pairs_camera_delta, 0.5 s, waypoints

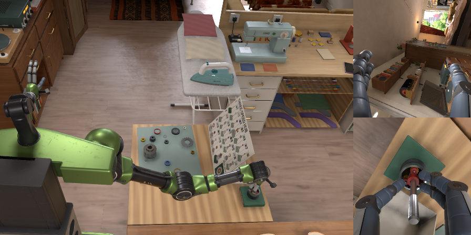R 399 356 1600, -5 70 71, -69 49 -53, 23, tips 0 -20 145, 12 20 147, -12 19 146. L -696 -230 1598, 5 -90 43, -6 43 90, 126, tips 0 75 145, 12 -74 147, -12 -74 147. Base. Camera 2203, 7 -70 -71

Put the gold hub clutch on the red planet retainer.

R: position x=+0 y=-16 z=-17 grip=+1 thumb thumb_x=+0 thumb_y=+0 thumb_z=+0 index index_x=+0 index_y=+0 index_z=+0 middle middle_x=+0 middle_y=-1 middle_z=+0 | L: rotation rx=+0.0 ry=+0.1 rz=-0.1 | base forward=+0 left=+0 turn_left=+0.0
